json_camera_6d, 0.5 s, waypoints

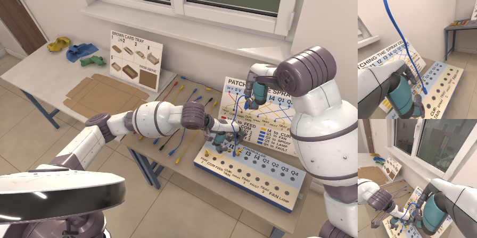R 213 -56 738, -13 60 79, 6 -79 61, 0, tips 24 45 134, 28 65 136, 9 55 79. L 217 118 1013, 25 76 60, -88 43 -19, 19, tips 24 -31 133, 25 -86 135, 9 -54 93. Base. Camera 1084, -14 -61 -78
{"right": {"position": [0.213, -0.056, 0.738], "rotation": [-0.990, -0.126, -0.068, 0.058, -0.788, 0.613], "gripper": 0.000, "thumb": [0.024, 0.045, 0.134], "index": [0.028, 0.065, 0.136], "middle": [0.009, 0.055, 0.079]}, "left": {"position": [0.217, 0.118, 1.013], "rotation": [0.403, 0.483, -0.778, -0.881, 0.435, -0.186], "gripper": 0.019, "thumb": [0.024, -0.031, 0.133], "index": [0.025, -0.086, 0.135], "middle": [0.009, -0.054, 0.093]}, "base": [0.000, 0.000, 0.000]}

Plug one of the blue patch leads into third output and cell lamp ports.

{"right": {"position": [0.213, -0.056, 0.738], "rotation": [-0.990, -0.126, -0.068, 0.058, -0.788, 0.613], "gripper": 0.000, "thumb": [0.025, 0.052, 0.131], "index": [0.029, 0.059, 0.132], "middle": [0.009, 0.055, 0.079]}, "left": {"position": [0.224, 0.125, 1.005], "rotation": [0.403, 0.483, -0.778, -0.881, 0.435, -0.186], "gripper": 0.012, "thumb": [0.024, -0.036, 0.133], "index": [0.026, -0.079, 0.135], "middle": [0.009, -0.054, 0.093]}, "base": [0.000, 0.000, 0.000]}
